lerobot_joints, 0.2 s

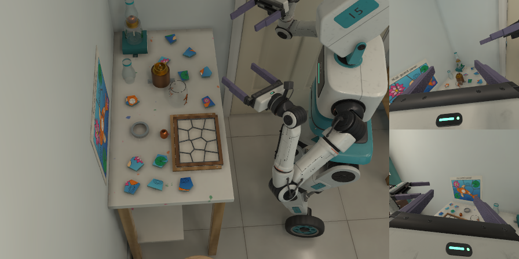R joints 45 29 4 137 -110 80 30, 450 -116 1238, 68 73 -7, 69 -66 -30, 128. L joints 44 36 5 140 -110 80 7, 445 139 1232, 73 -67 -11, -68 -71 -17, 128. Torso joints 322. Base. Camera 469 1165 2433, 7 -54 -84, -99 -15 2
{"right_j1.pos": 45.0, "right_j2.pos": 29.0, "right_j3.pos": 3.7, "right_j4.pos": 137.2, "right_j5.pos": -110.4, "right_j6.pos": 80.0, "right_j7.pos": 29.9, "right_grip.pos": 100, "left_j1.pos": 44.0, "left_j2.pos": 35.9, "left_j3.pos": 5.3, "left_j4.pos": 139.9, "left_j5.pos": -109.7, "left_j6.pos": 80.0, "left_j7.pos": 7.2, "left_grip.pos": 100, "t1.pos": 322.1, "forward.pos": 0.0, "left.pos": 0.0, "turn_left.pos": 0.0}

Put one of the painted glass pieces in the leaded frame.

{"right_j1.pos": 45.1, "right_j2.pos": 28.8, "right_j3.pos": 3.2, "right_j4.pos": 137.1, "right_j5.pos": -110.8, "right_j6.pos": 79.9, "right_j7.pos": 30.1, "right_grip.pos": 100, "left_j1.pos": 43.7, "left_j2.pos": 35.9, "left_j3.pos": 5.8, "left_j4.pos": 139.8, "left_j5.pos": -109.4, "left_j6.pos": 79.9, "left_j7.pos": 6.9, "left_grip.pos": 100, "t1.pos": 322.1, "forward.pos": 24.0, "left.pos": 1.4, "turn_left.pos": 5.1}
